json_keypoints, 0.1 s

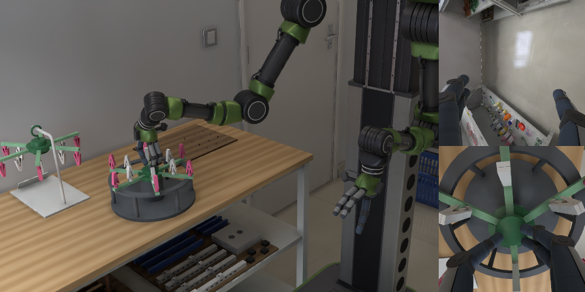R 596 -482 145, 0 0 -100, -1 100 0, 26, tips 0 -22 146, 12 21 147, -12 21 146. L 432 220 124, 71 1 -71, -71 0 -71, 126, tips 0 75 145, 12 -74 147, -12 -74 147. Base. Camera 1574 922 955, -62 -67 -41, -71 70 -5
{"right": {"points": [596.0, -482.3, 265.4, 596.3, -505.2, 145.3, 595.9, -458.9, 145.4], "thumb": [0.0, -22.2, 145.6], "index": [11.5, 21.0, 146.7], "middle": [-11.5, 21.3, 146.4]}, "left": {"points": [347.5, 219.4, 208.7, 380.7, 220.0, 72.2, 484.0, 220.0, 175.4], "thumb": [0.0, 75.2, 145.4], "index": [11.5, -74.1, 146.5], "middle": [-11.5, -74.1, 146.5]}, "base": [0.0, 0.0, 0.000]}

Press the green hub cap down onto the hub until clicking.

{"right": {"points": [595.1, -482.2, 269.1, 595.6, -504.7, 149.1, 595.2, -459.0, 149.2], "thumb": [0.0, -22.1, 145.9], "index": [11.5, 20.9, 146.8], "middle": [-11.5, 21.5, 146.4]}, "left": {"points": [346.4, 219.9, 208.9, 379.7, 220.4, 72.4, 482.9, 220.5, 175.8]}, "base": [-0.1, 0.0, 0.000]}
